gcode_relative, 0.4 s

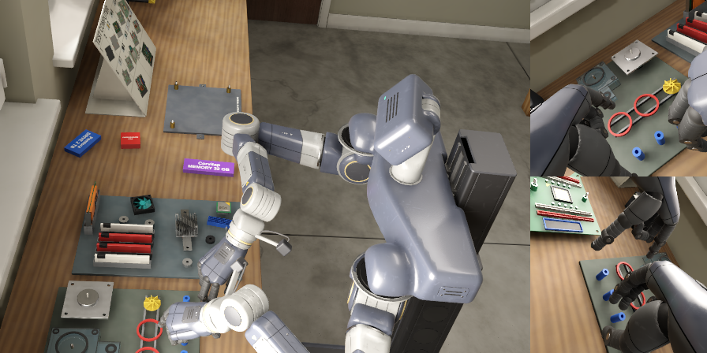R 387 117 130, 0 0 -100, 67 74 0, 28, tips 15 25 124, 23 68 125, 6 68 125, -10 41 66, -21 39 60. L 447 214 135, -3 -26 -97, -99 12 0, 72, tips 15 12 123, 15 -105 124, 6 -44 74, -10 -40 66, -21 -39 60. Base. Camera 399 1026 1293, -6 -75 -66, -99 -2 11

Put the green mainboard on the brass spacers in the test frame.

T1 G91 G1 X0.2 Y-0.9 Z0.0 A0.1 B0.0 C0.0 S27.8
T2 G91 G1 X0.2 Y-0.9 Z0.1 A0.2 B0.0 C0.0 S71.9
M100 (base) 0.3 52.9 2.1
